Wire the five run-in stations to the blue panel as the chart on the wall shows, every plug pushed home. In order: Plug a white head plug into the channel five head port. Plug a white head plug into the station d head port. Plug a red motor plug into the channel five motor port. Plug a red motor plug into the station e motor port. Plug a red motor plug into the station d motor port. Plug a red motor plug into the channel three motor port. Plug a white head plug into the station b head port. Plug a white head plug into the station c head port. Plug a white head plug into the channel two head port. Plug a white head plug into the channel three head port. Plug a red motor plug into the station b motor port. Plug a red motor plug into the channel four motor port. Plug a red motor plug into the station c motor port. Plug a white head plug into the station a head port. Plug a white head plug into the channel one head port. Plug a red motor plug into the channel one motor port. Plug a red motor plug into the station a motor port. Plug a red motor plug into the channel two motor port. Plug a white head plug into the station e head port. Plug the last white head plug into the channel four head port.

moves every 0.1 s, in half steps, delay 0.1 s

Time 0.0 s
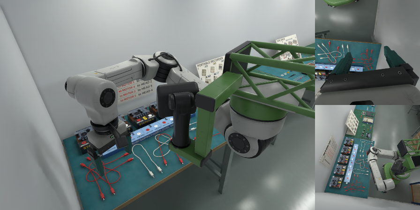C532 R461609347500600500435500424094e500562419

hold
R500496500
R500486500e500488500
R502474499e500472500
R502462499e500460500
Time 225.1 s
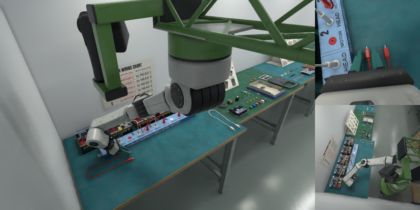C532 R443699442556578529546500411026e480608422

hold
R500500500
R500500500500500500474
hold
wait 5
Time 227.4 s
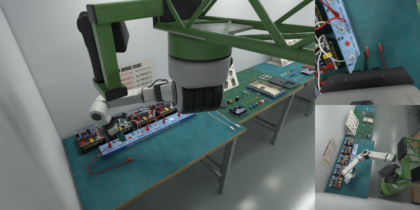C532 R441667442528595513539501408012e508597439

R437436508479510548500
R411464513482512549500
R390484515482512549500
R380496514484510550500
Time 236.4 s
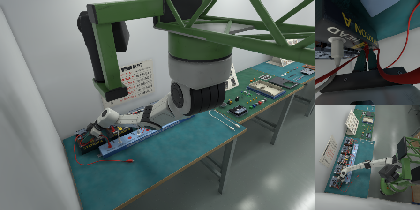C532 R378684453426566488517500401012e487619416

R504504499499502498500
hold
R502504499499500498500
hold
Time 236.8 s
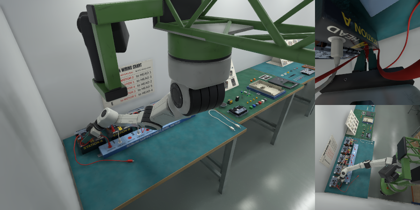C532 R379684453426566488516500401012e487619416

hold
R504504499499500498514
hold
hold
hold
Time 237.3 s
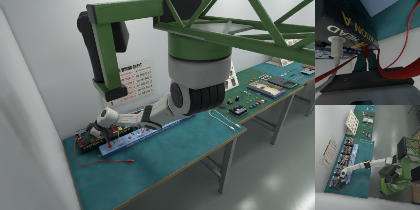C532 R379684453426567488516500401018e487619416

hold
R500500500
hold
R503496501
R509490501
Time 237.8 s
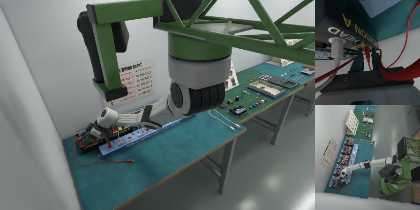C532 R379684453427567488516500401026e487619417

R522474502
R536456506
R550438509
R558430508
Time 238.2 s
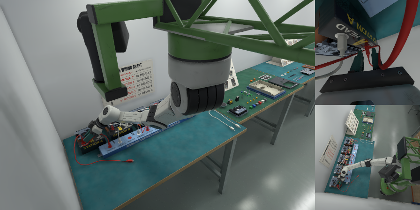C532 R385677454427567488516500401026e499621420

R563426509499500498500
R566430506500500496500e568502511
R571444497503500484500e564496511
R581462487503502473500e557488517
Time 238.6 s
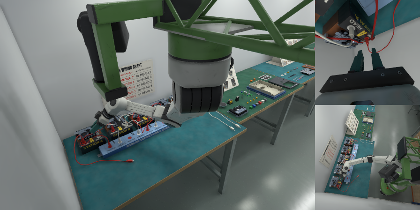C532 R398663455428569489515500401026e514621422

R590480480504504460500
R597494475505504451500
R600498472506506447500
R602500469505506445500
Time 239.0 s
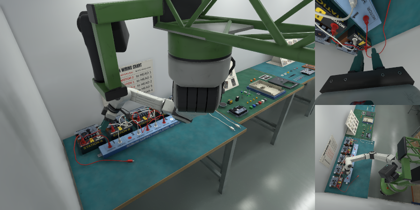C532 R418659451451587494512500401026e525616428

R602502469505506443500
R596506471505506443500
R580524475503506444500
R561544480503506444500
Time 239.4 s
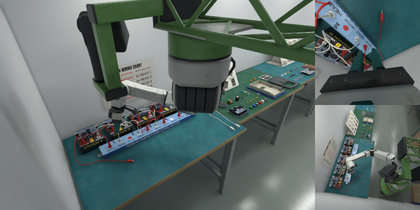C532 R438660444489599500507501400026e526609433

R541570489503506444500
R523588494501506444500
R511594496502506446500
R505588496502504452500
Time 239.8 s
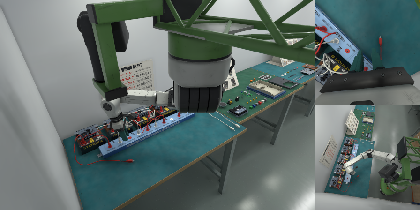C532 R446676442529596500502500400026e507608433

R506566498502504465500
R504544499500502477500
R502522499
R499508498501500497500
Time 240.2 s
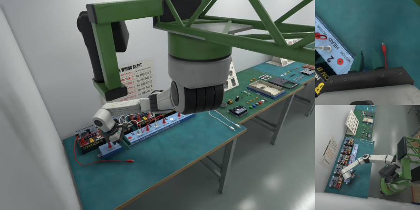C532 R447689442551586499500500400026e493608428

hold
R500500500500500500500
hold
hold
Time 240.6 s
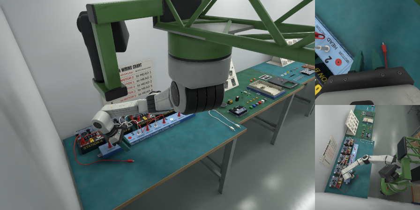C532 R447690442551586500499500400026e492608428

R500500496
R501502491
R504506475
R506512459500498500497
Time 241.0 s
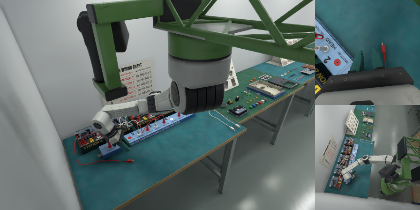C532 R447690439551586500499500400026e493609427

R507518450499498498500
R507522449
R506524459
R506526475500498500500
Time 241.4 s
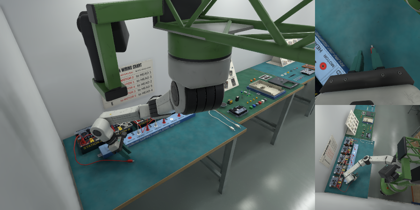C532 R448695429552585500501500400026e495614425

R502524489
R500520494500500500500
R500512500
hold
